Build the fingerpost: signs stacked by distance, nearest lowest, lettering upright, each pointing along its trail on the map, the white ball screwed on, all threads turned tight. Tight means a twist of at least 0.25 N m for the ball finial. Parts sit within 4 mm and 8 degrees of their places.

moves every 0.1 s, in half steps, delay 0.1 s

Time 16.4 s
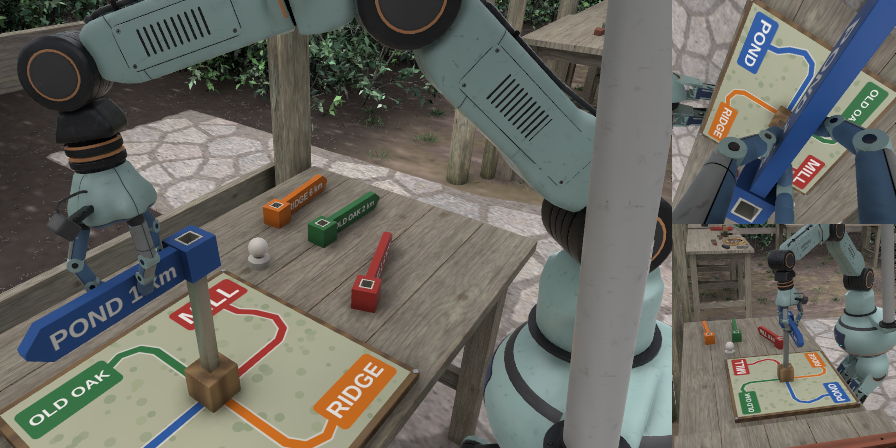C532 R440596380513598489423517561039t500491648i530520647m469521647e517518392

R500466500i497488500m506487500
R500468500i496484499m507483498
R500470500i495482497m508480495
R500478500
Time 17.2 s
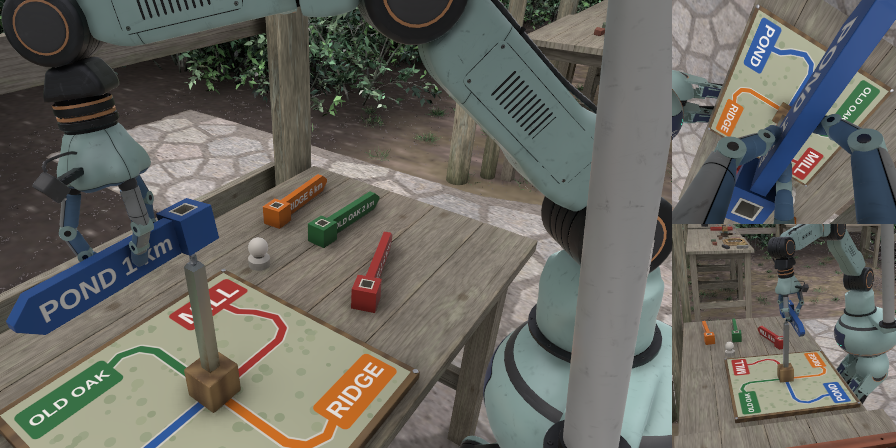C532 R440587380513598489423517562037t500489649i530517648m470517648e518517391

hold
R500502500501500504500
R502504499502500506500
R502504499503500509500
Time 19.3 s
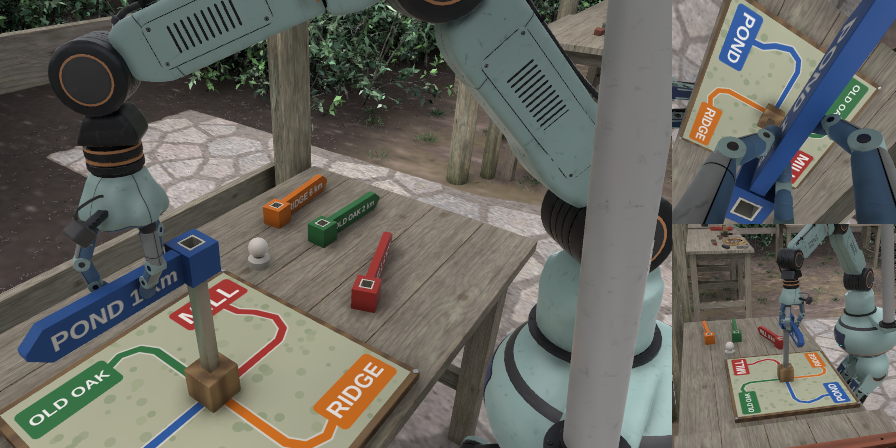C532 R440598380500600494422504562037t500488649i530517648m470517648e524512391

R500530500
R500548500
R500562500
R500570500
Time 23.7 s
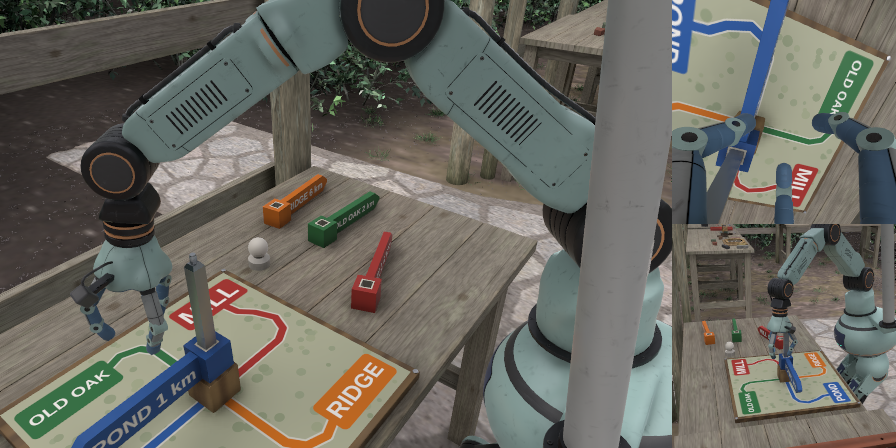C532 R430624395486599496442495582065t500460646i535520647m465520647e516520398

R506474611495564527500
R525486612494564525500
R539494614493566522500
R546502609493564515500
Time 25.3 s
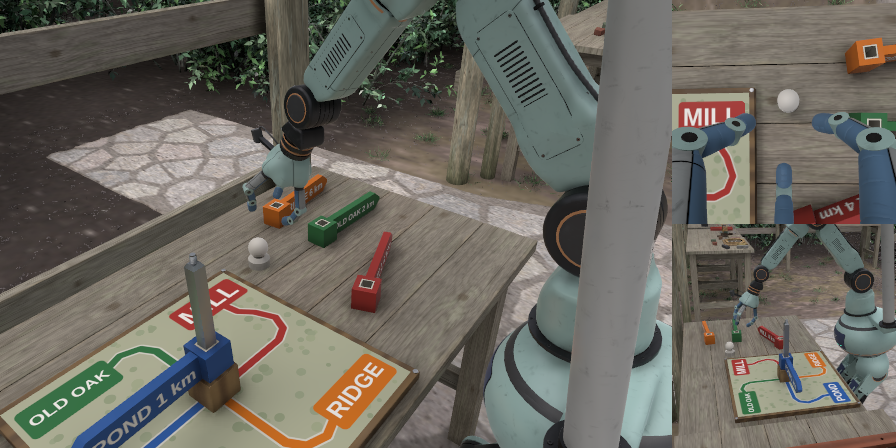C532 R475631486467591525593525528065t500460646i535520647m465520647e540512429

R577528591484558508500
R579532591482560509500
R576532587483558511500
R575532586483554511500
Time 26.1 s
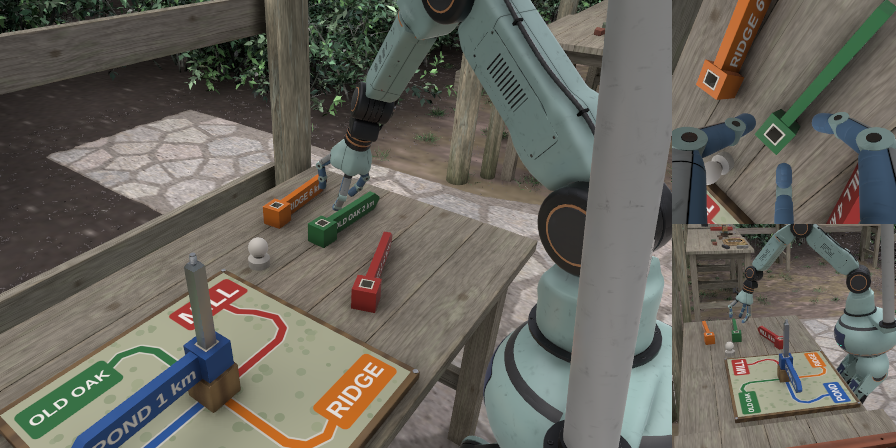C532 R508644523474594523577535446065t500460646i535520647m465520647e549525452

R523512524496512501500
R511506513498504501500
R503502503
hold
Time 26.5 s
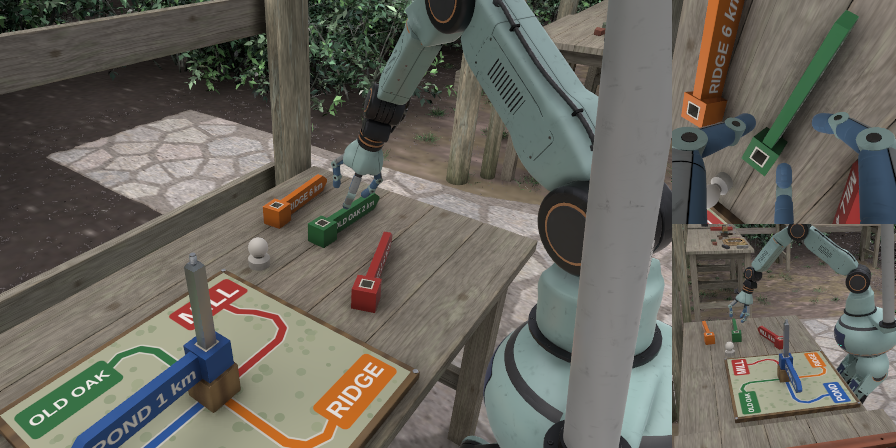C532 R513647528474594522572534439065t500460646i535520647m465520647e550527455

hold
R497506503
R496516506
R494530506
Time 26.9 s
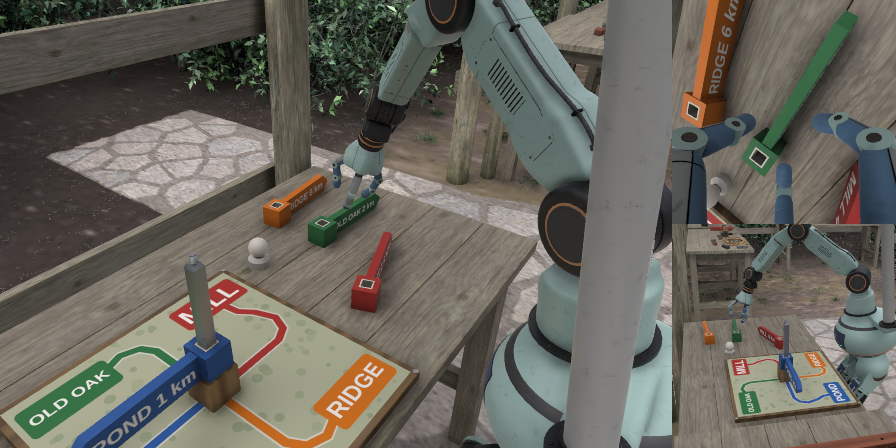C532 R513648528474594522572534439065t500460646i535520647m465520647e550529456

R494542506
R494548506502500499500
R496550506
R496542506
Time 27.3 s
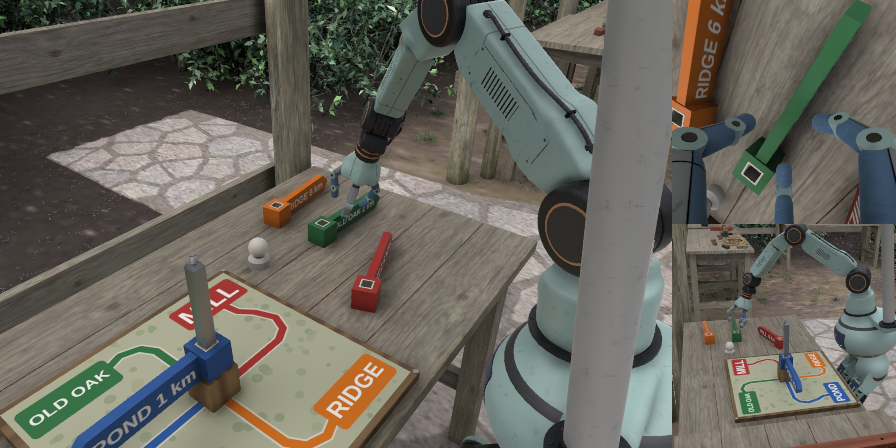C532 R511657529474594523572534439065t500460646i535520647m465520647e547536460

R496534506
R497522503
R498512501
R498504501
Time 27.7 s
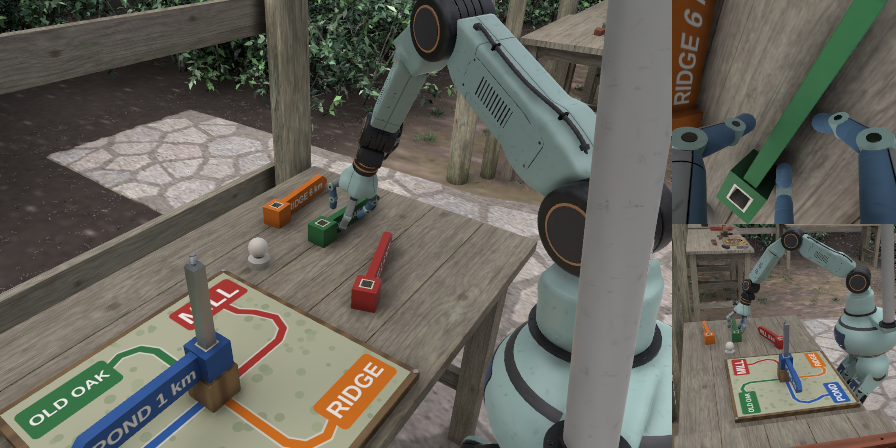C532 R511664530474594523572535439065t500460646i535520647m465520647e546540462

hold
R500500500
hold
Rt500509500i495497500m506497500
Rt500509504
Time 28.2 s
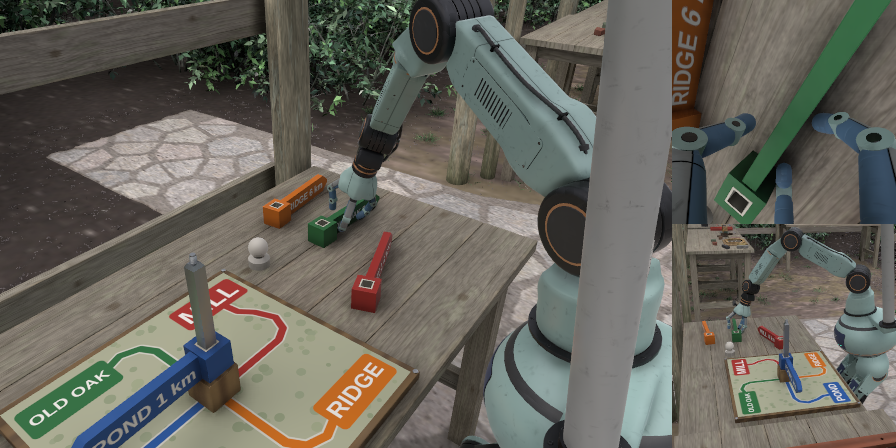C532 R510664530474594523572535440064t500460646i535520647m465520647e546540462

Rt500513502m505497500
Rt500515500
Rt500520496
Rt500520495
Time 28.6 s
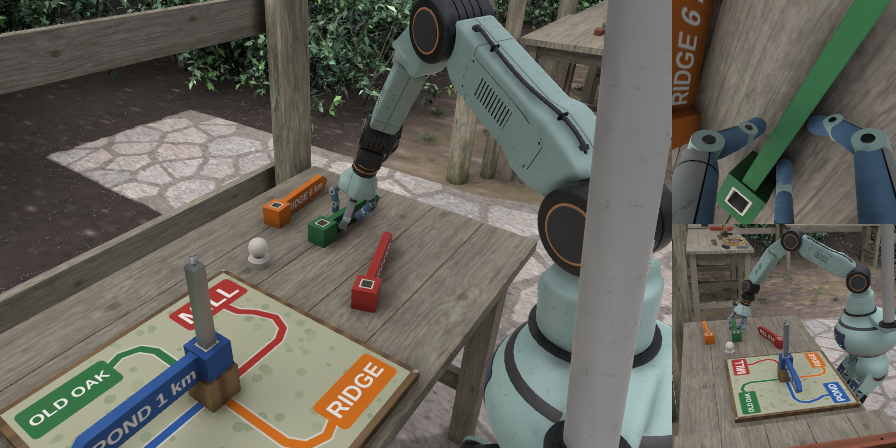C532 R511664530474594523572535439046t500476648i530517647m470517647e546540462

Rt500519494
Rt500519493
Rt500518493i499496500m500497500
Rt500518492i499493499m500494499
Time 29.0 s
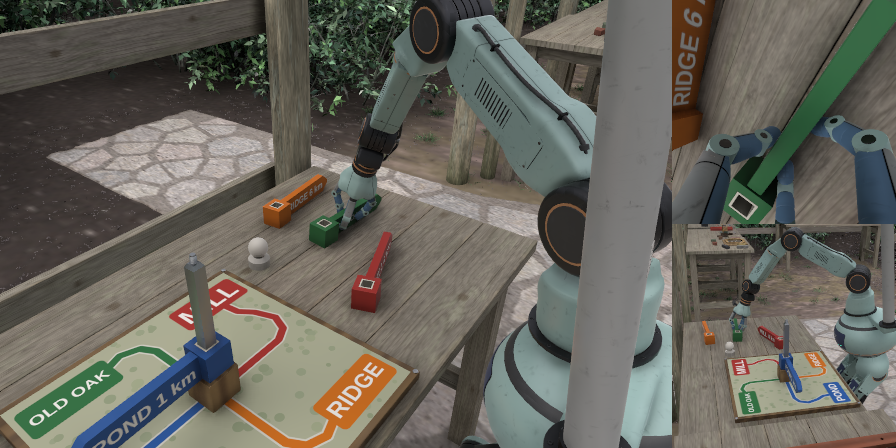C532 R510663531474594523572535439039t500490646i530521647m471520647e546540462

Rt500519491i499488499m500490499
Ri498484498m500487499
Ri497483497m501484498
hold
R500500500
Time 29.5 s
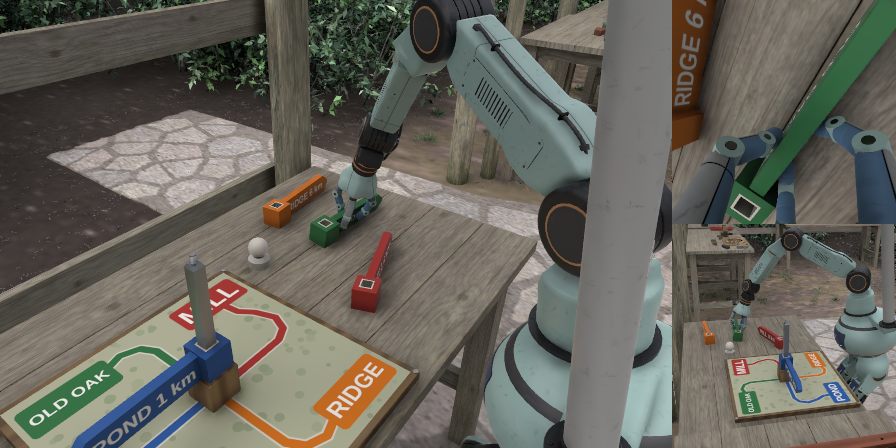C532 R510663531474594523572535439038t500491647i530520647m470520647e546540462

R499492498
R496478495
R492462488
R484448474502500499500
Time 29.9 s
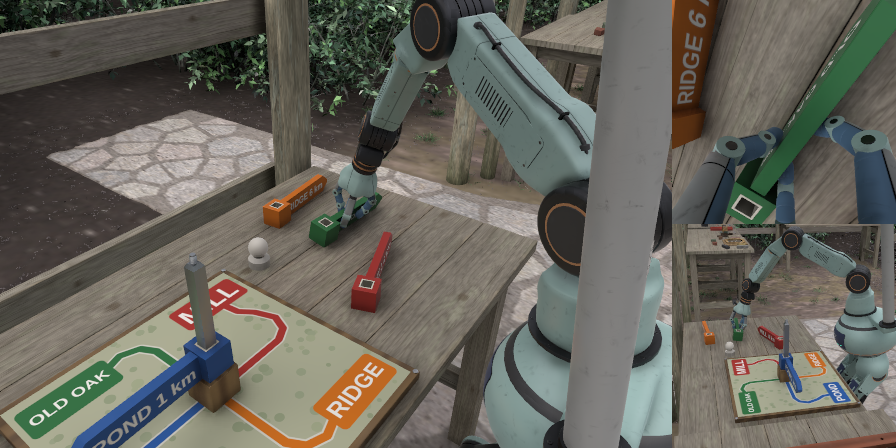C532 R510660530474594523572535439038t500491647i530520647m470520647e546536459

R476440458504496499500
R466434440506492500500
R459434428508486499500
R453434417509480497500
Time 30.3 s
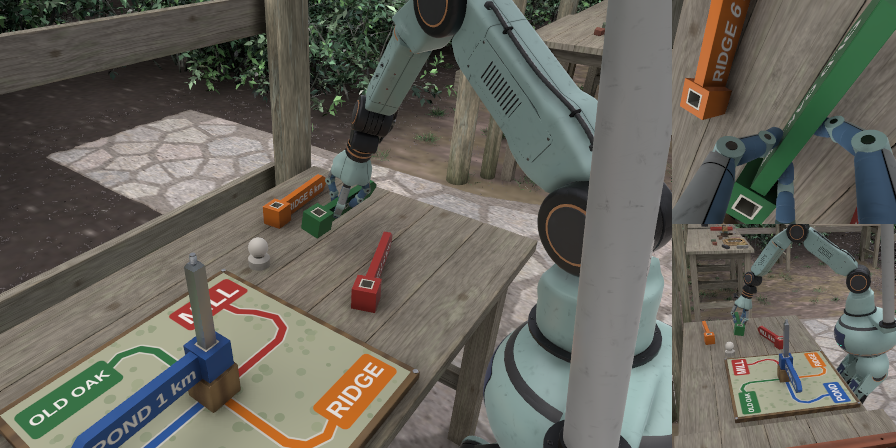C532 R504647519473593526574537444038t500491647i530520647m470520647e545523448

R452438413511474494500
R452442413511470494500
R449440412511468496500
R449442412511466496500
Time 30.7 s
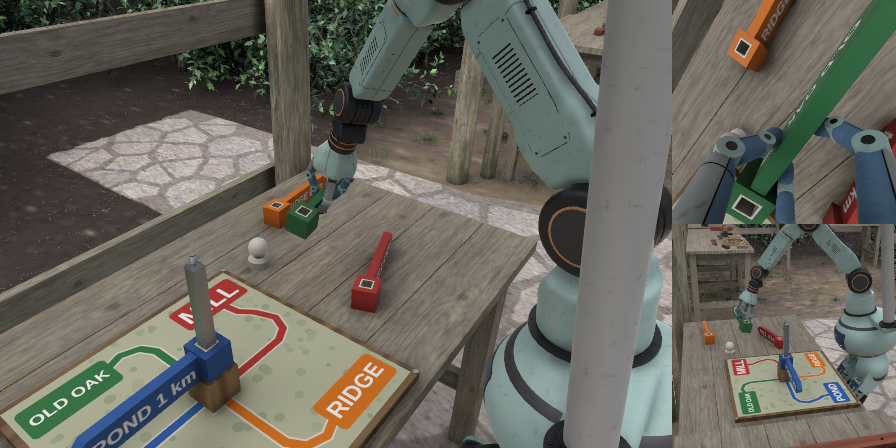C532 R493633500472592528585538463038t500491647i530520647m470520647e545511432

R449442410509464495500
R449442412507462495500
R450442414507462495500
R450444414507462495500
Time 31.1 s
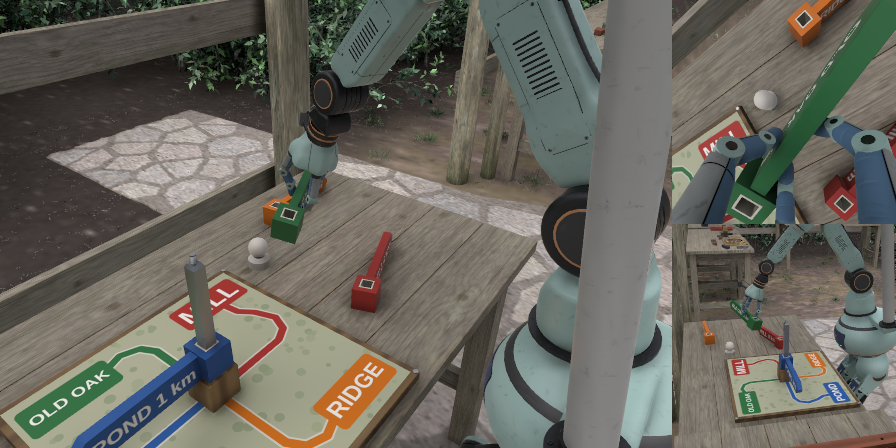C532 R481620480467591527593536491038t500491647i530520647m470520647e548503419

R447442413504460494500
R447442413504458494500
R448442415505458496500
R448442415504458494500
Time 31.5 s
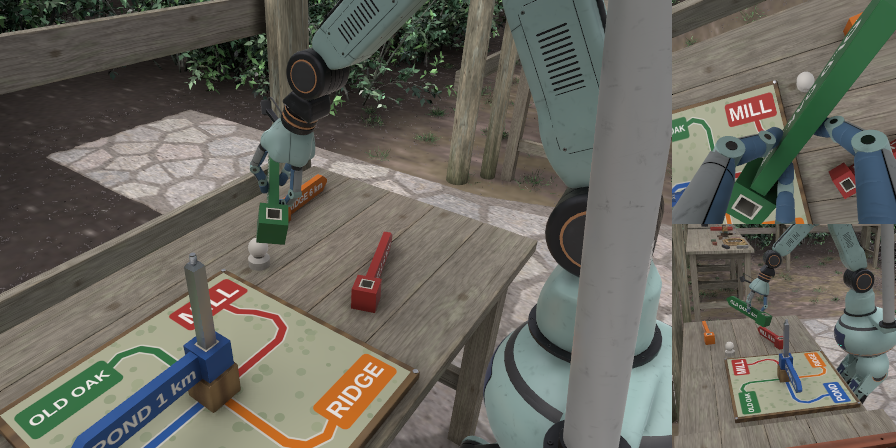C532 R470608461464591521592531522038t500491647i530520647m470520647e552498410

R446440413504458492500
R444444414503456490500
R443444412500456489500
R442448415497456486500
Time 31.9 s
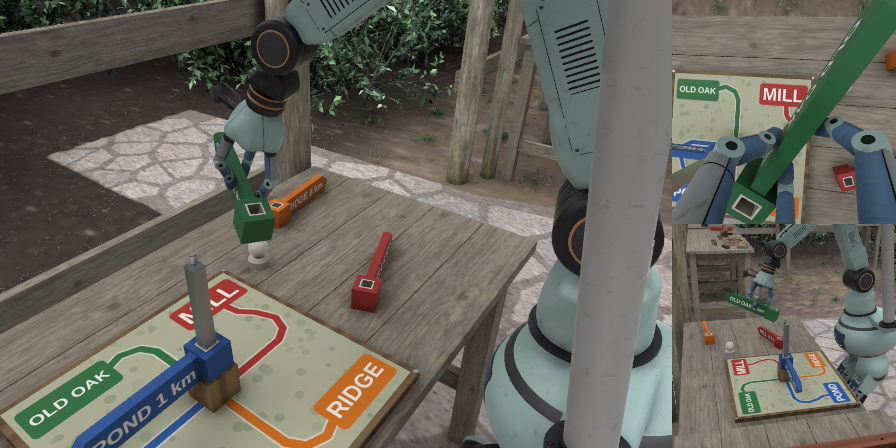C532 R458595442465593513582524552038t500491647i530520647m470520647e552497405

R441452413494458483500
R439462412489464481500
R439472413487470477500
R448488425487478477500
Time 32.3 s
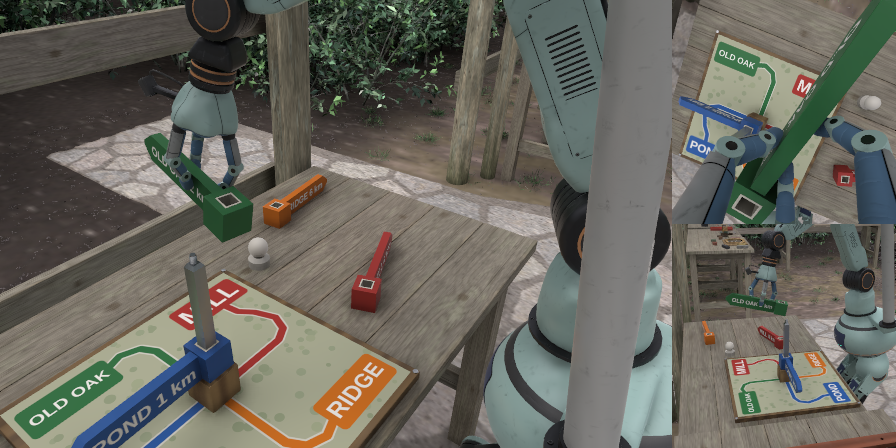C532 R446585422477597499567517572038t500491647i530520647m470520647e540503404

R456498437487486481500
R469504456492494488500
R484506474495498493500
R493504487
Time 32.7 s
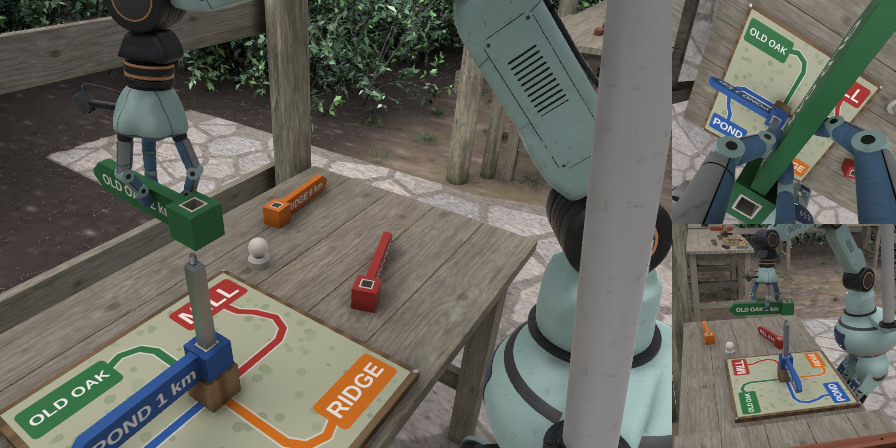C532 R438585410490599491562513577038t500491647i530520647m470520647e528510402

R499502496497500499500
R500498500
hold
hold
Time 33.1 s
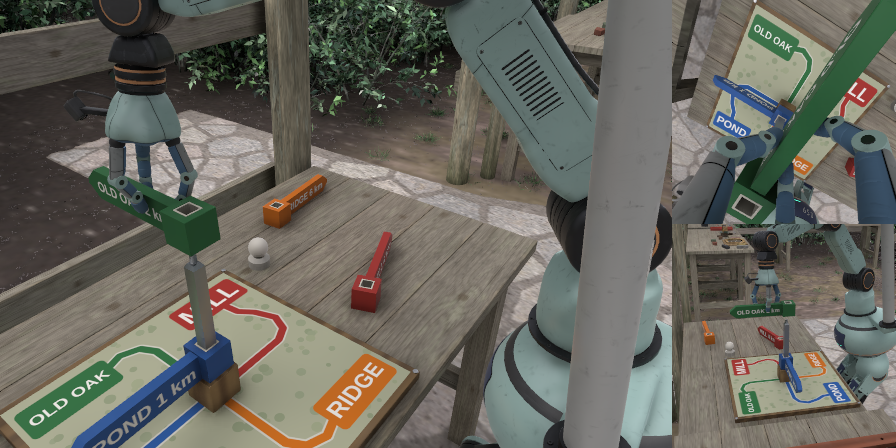C532 R437586408491599489562514577038t500491647i530520647m470520647e528510402

R498504501
R496508501499498503500
R497514503
R497518503499498503500
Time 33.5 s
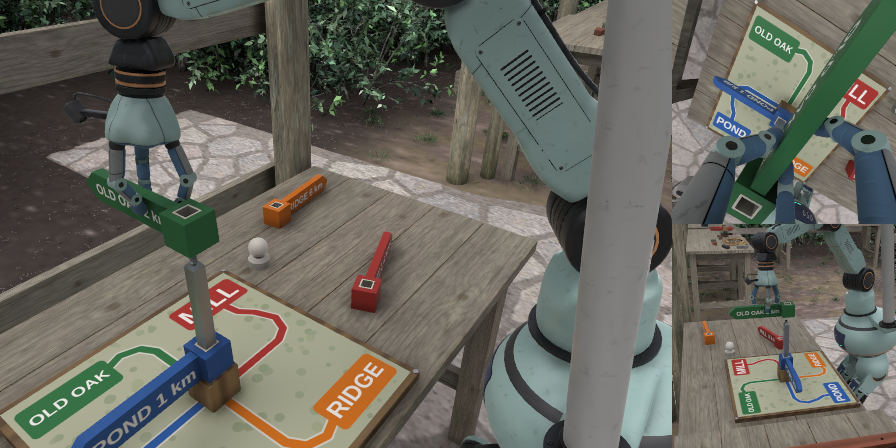C532 R437587409490599489561515578038t500491647i530520647m470520647e527511403

R496522501
R498524501
R498526501
R501524502
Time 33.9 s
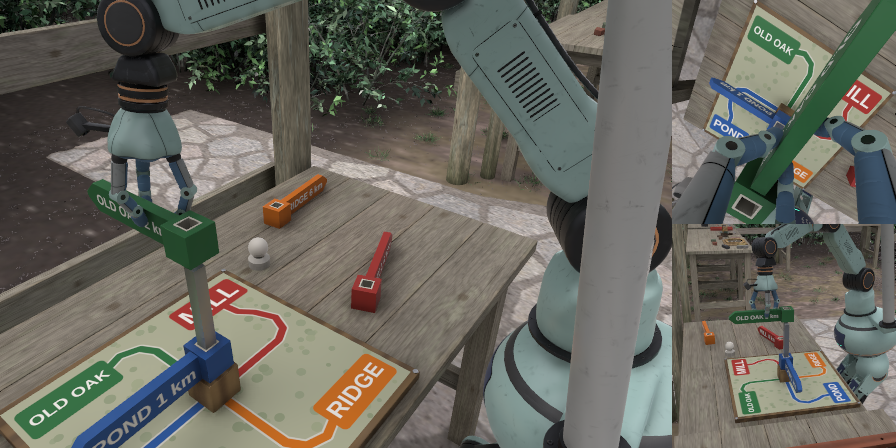C532 R436593409489599488560516578038t500491647i530520647m470520647e526512403

R501524502
R502520499
R500514500
R500508500
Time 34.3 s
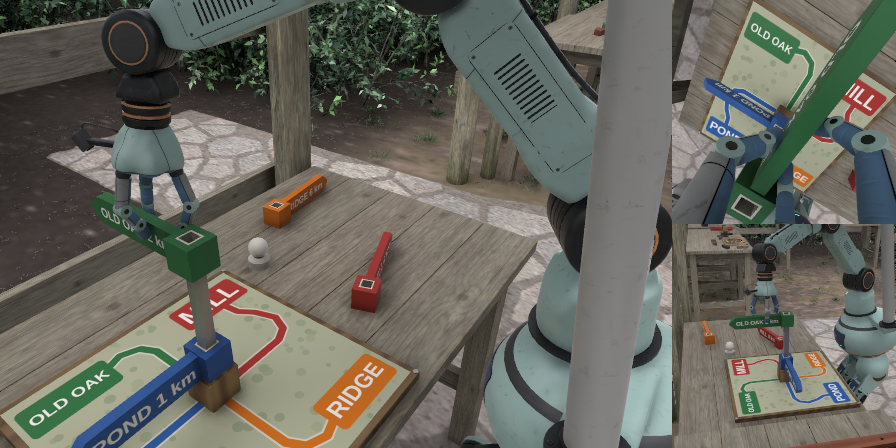C532 R436598409489599488561516578038t500491647i529520647m470519647e525513403

R500504500
hold
hold
R500504500501500502500
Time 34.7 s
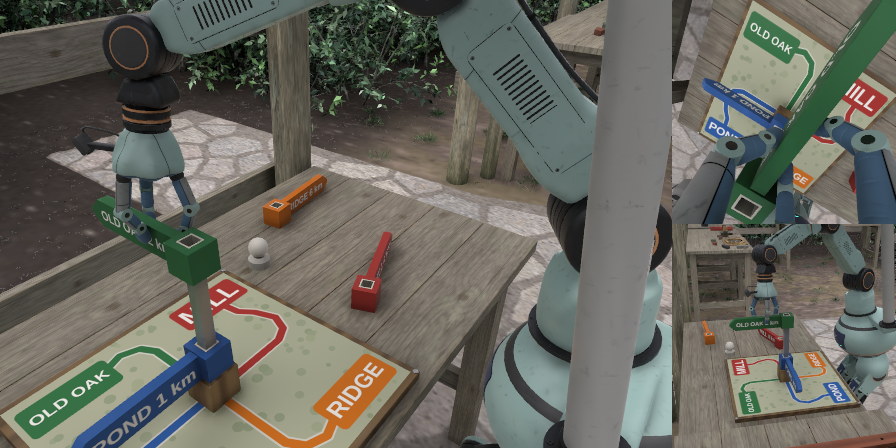C532 R436598409489599488560516578038t500491647i529520647m470519647e525513403

R500512500
R500526500
R501542502
R501556502501500502500
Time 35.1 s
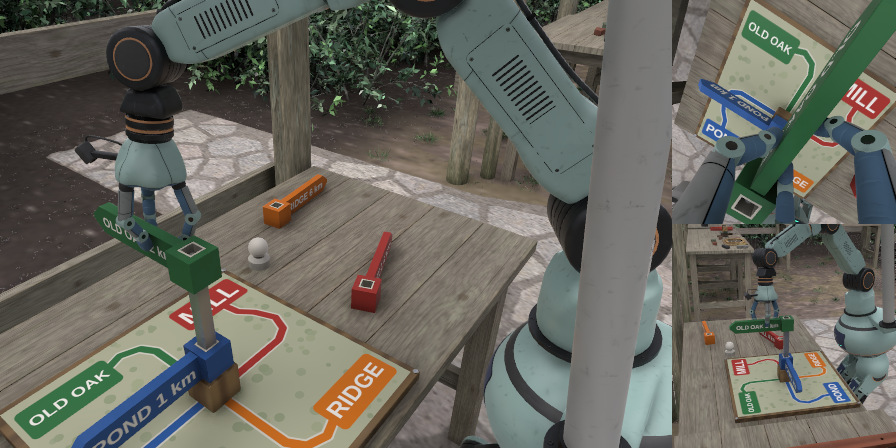C532 R436604409489599488560516578038t500491647i529520647m470519647e524514404

R500564500
R500568500
R502570499
R502564499
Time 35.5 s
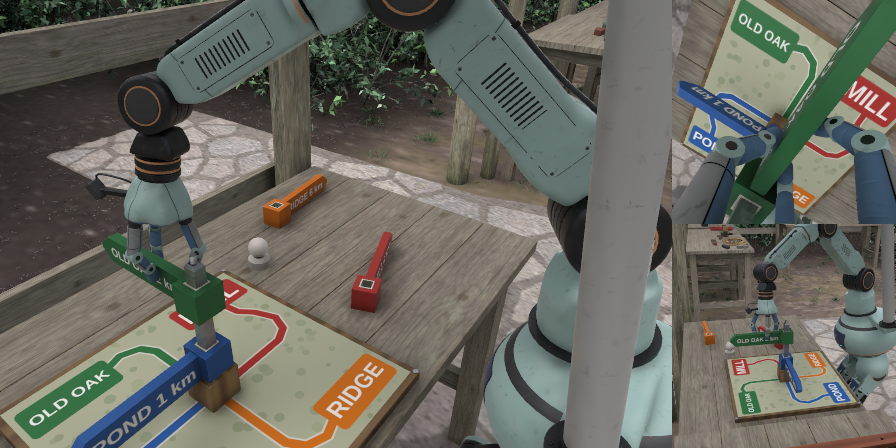C532 R436619409488599489560516578038t500491647i529520647m470519647e520518404

R500558500
R500546500
R500534500
R500518500
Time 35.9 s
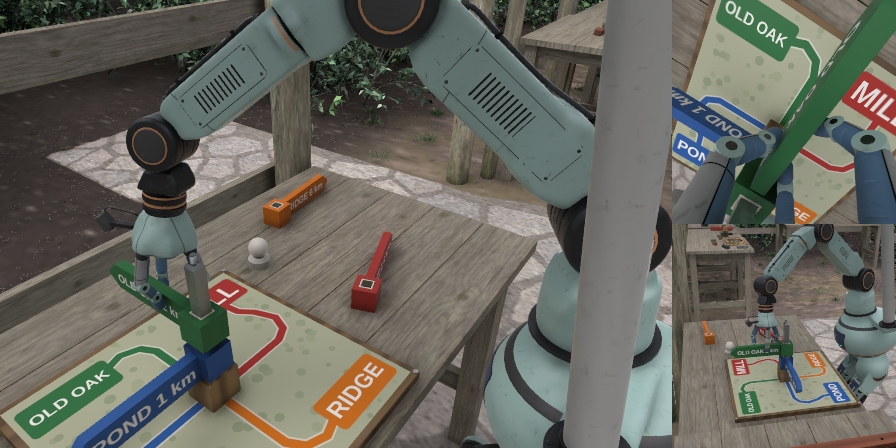C532 R436630409488599489560516578038t500491647i529520647m470519647e516522405

R502510499
hold
hold
hold
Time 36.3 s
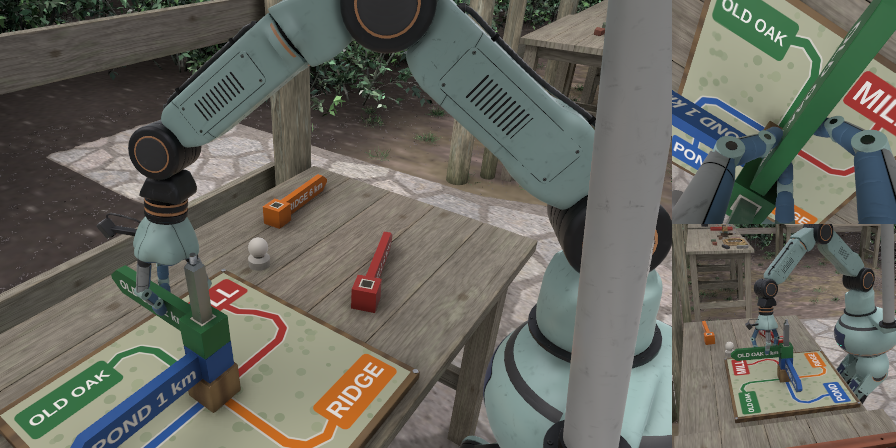C532 R436632409488599489560516578038t500491647i529520647m470519647e516522405

Rt500491498i510506500m492505500
Ri512507500m488507500
Rt500491498i513507500m487507500
Rt500491497m493504500
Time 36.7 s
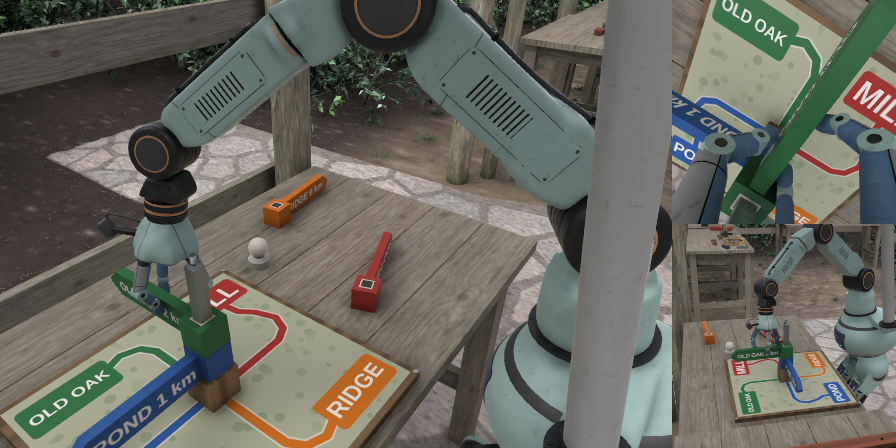C532 R436631409488599489560516578057t500483645i539525647m461524647e516522405

Rt500485501i499499500m501499500
Rt500482502i496497500m506495499
Rt500479503m511492499
Ri497498500m510492499
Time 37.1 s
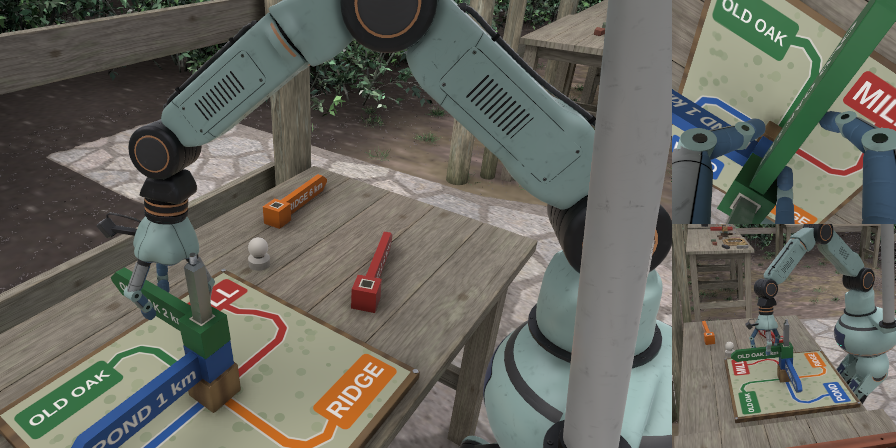C532 R436631409488599489560516578066t500464646i538524647m464521647e516522405

Ri498498500m502498500
Rm496502501
Rm491505501
Rm488507500
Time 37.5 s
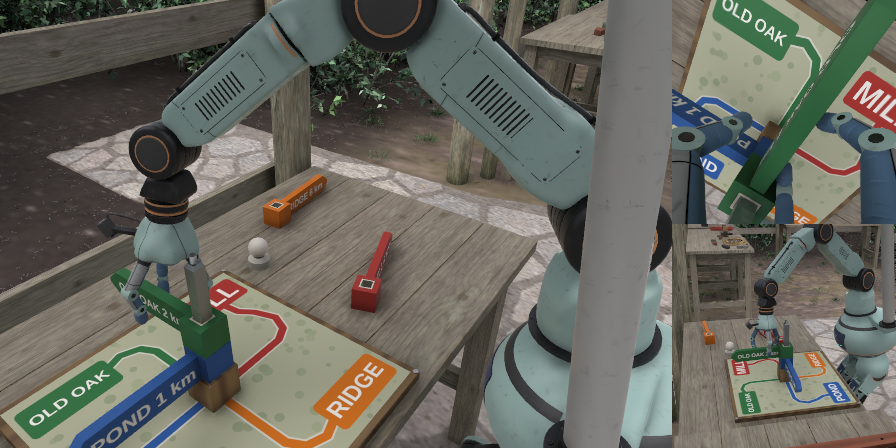C532 R436631409488599489560516578069t500456647i537523647m465521647e516522405

R501500502t500501500i500498499m501499499
R501496504t500505499i494495498m510493498
R504488505t500513497i485490495m521487495
R504478505t500520494i476486491m527484490
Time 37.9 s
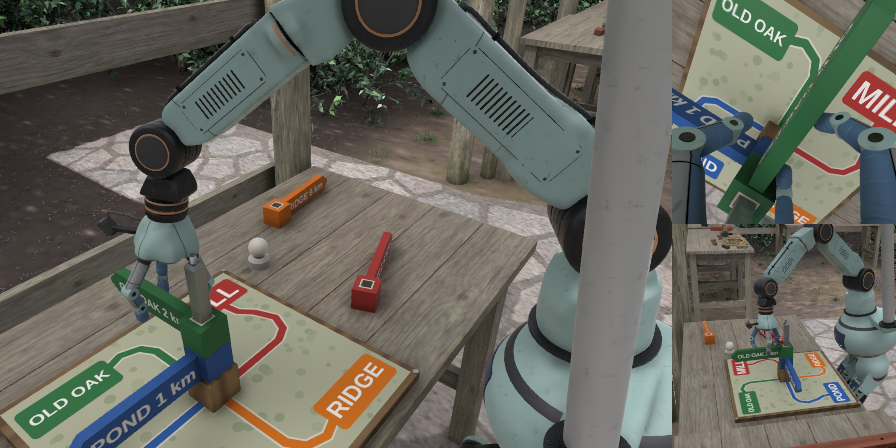C532 R436630410488599489560516578057t500461646i531518645m470517646e516522405

R504468505t500499501i503502501m496503501
R510460516505494507500m486507504
R521458529511486513500m481510505
R537464544518472521500m491504502
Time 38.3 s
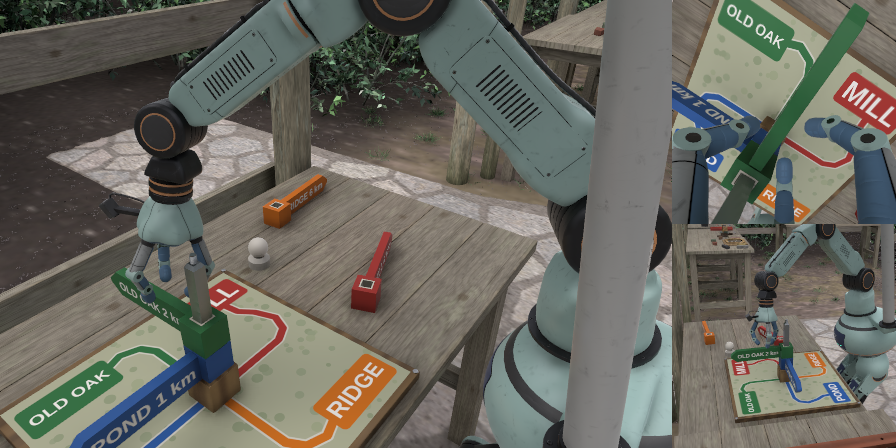C532 R439622413483598492555516582060t500461647i532519646m467519647e522516406

R553476560526458525500m498501500
R572492570533444522500
R583506577540434517500
R587516577539432509500
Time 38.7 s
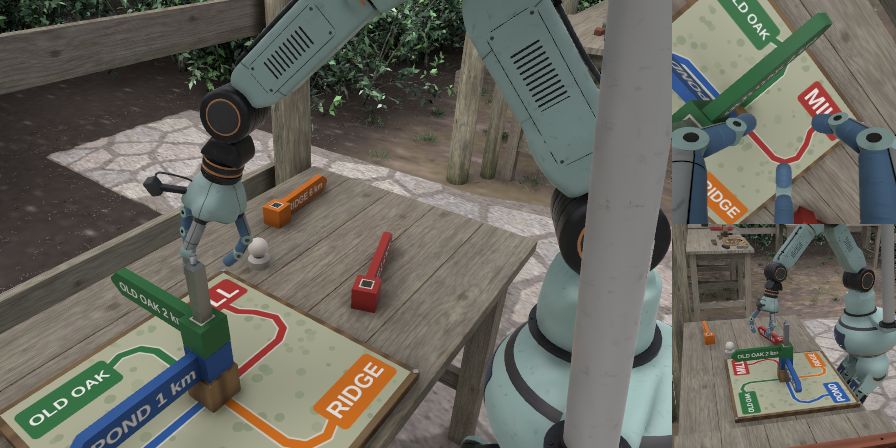C532 R453620428467594505516500599064t500460647i534520646m465520647e538505407

R588522573536434500500
R588526568531438493500
R587526564526442489500
R585528559520446484500
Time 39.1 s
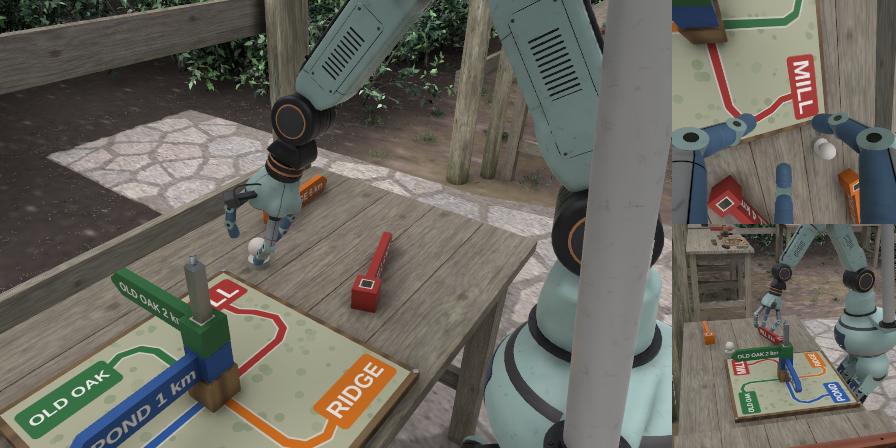C532 R472625443466594510469479593064t500460647i534520646m465520647e545502411

R584528557515448484500
R581526554512450485500
R585528552510450486500
R587532552508452487500
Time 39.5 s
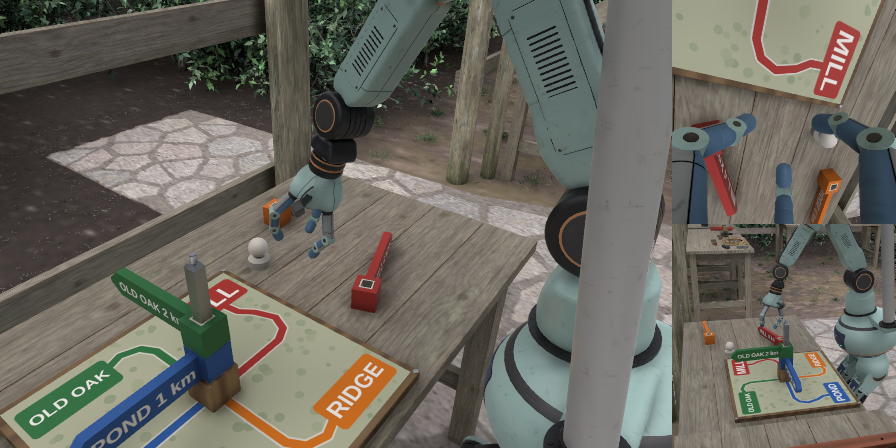C532 R491631455472596507435476572064t500460647i534520646m465520647e549502417

R591534552507452489500
R592534550504456492500
R592536548502458493500
R585534542501464496500
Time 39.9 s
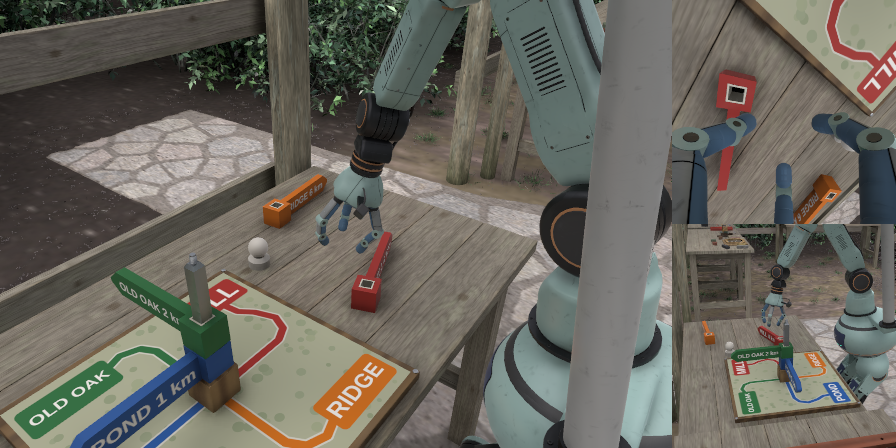C532 R512639466476597501413478545064t500460647i534520646m465520647e552505426

R569530533499474496500
R548522521499484496500
R531514514499492498500
R515508505
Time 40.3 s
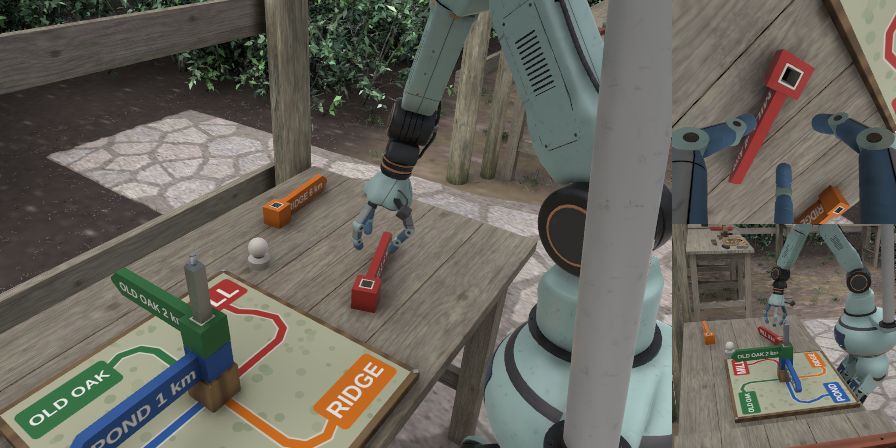C532 R523644471477597497408480533064t500460647i534520646m465520647e554507433

hold
R500500500
hold
hold
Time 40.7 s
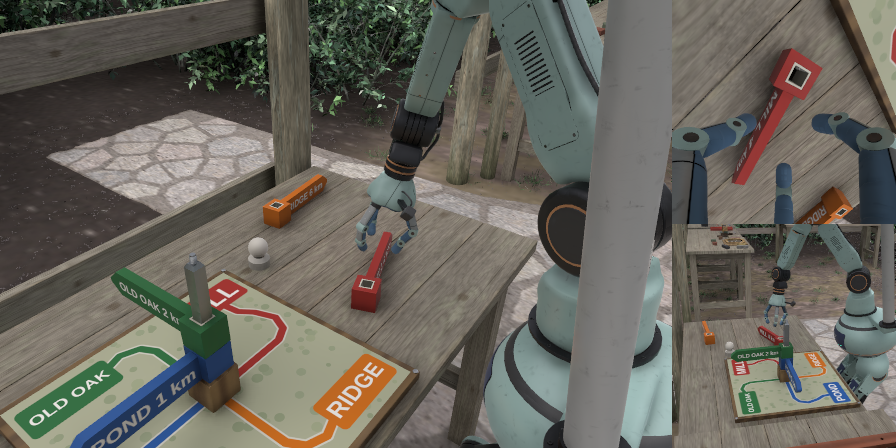C532 R524644472478597497408480533064t500460647i534520646m465520647e554507434

R498508505
R498518511
R495532517
R496544518501498502500
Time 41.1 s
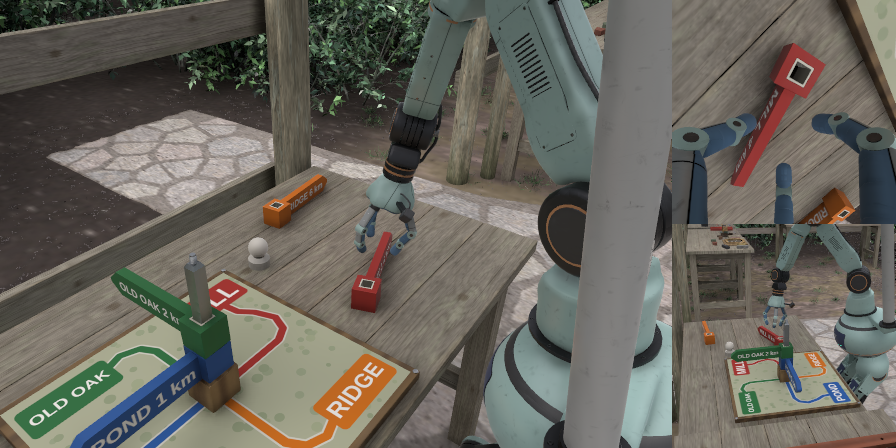C532 R523648474478597497408480533064t500460647i534520646m465520647e552511437

R498550513
R500552506500500500500
R503546501
R506538498
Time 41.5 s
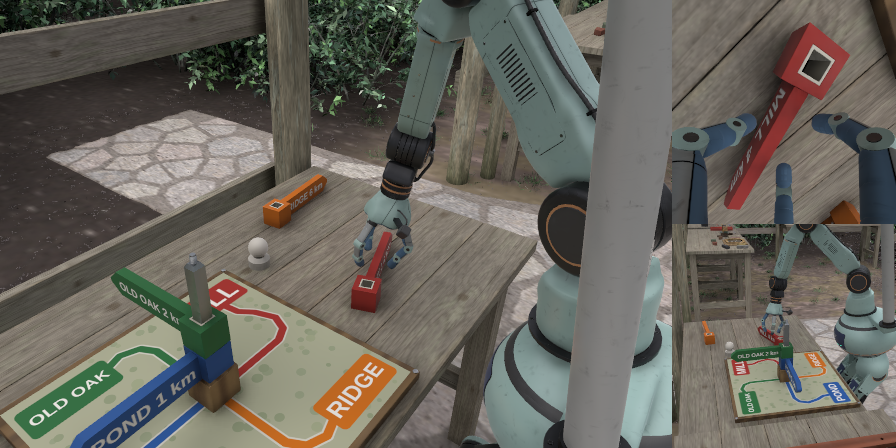C532 R523659476477597496408479532064t500460647i534520646m465520647e549518445

R506524498
R504514499
hold
R502502499
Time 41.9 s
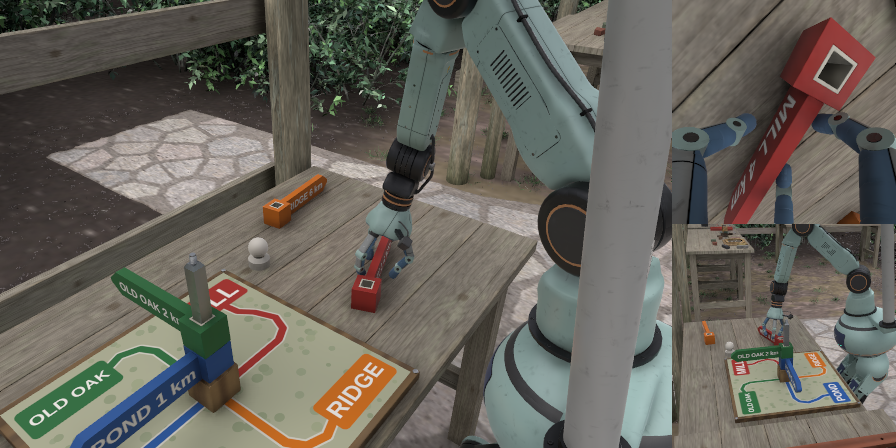C532 R524663475477597497408479532064t500460647i534520646m465520647e548521447

hold
hold
Rt500510500i495497500m506497500
Rt500509504
Rt500514501
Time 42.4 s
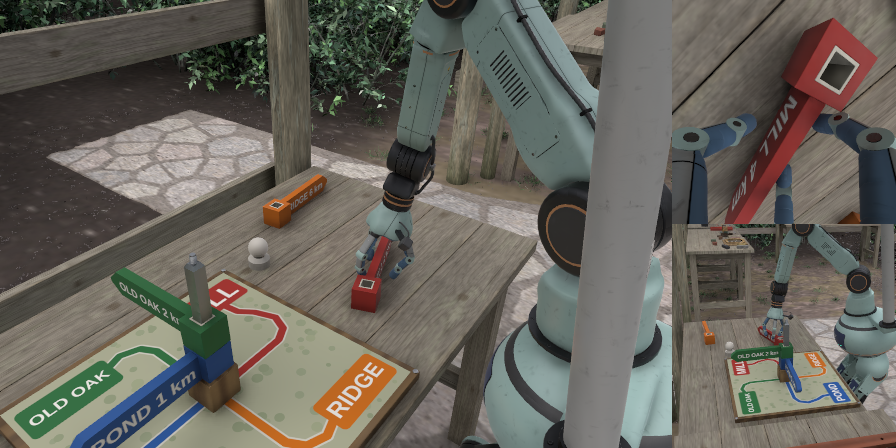C532 R524663475477597497408479532058t500465647i532519646m467519647e548521447

Rt500516499
Rt500521495
Rt500519495
Rt500518494
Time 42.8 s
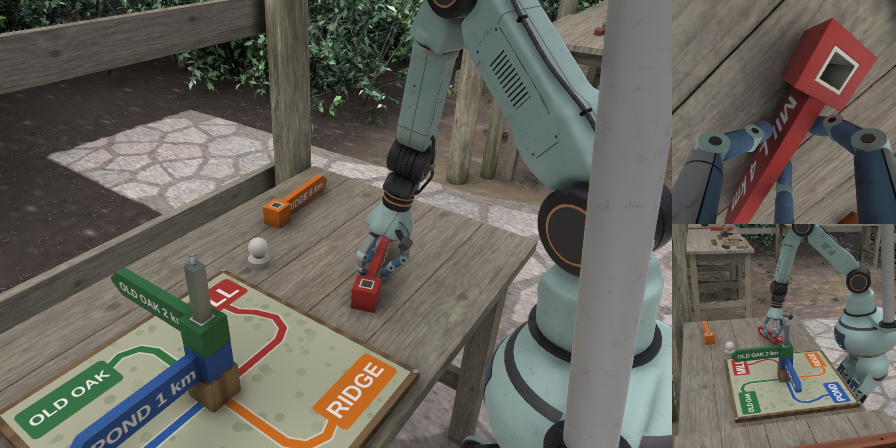C532 R524663475477597497408479532040t500484646i529517646m470517647e548521447

Rt500518493
Rt500518493i500497501m500496500
Rt500518492i500492500m501492499
Rt500519491i499487500m501487498
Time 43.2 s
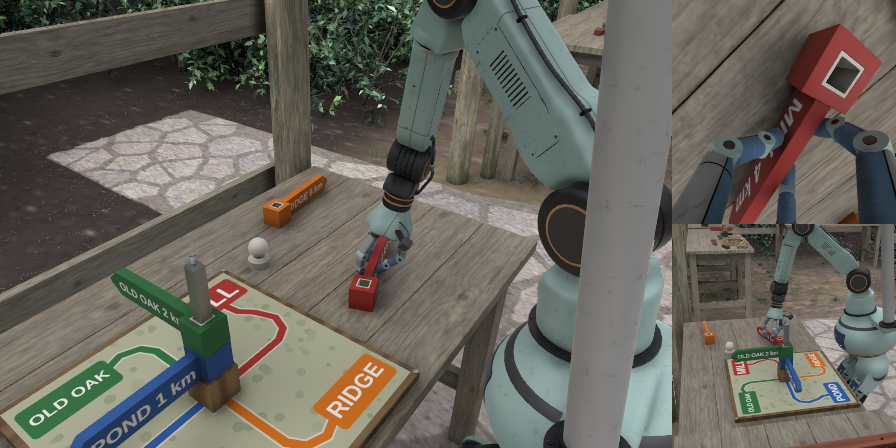C532 R524663475477597497408479532038t500493646i530522647m470522647e548521448

Ri498483498m502483497
R500498500t500518490i496482497m505482496
R500494500
R500488500
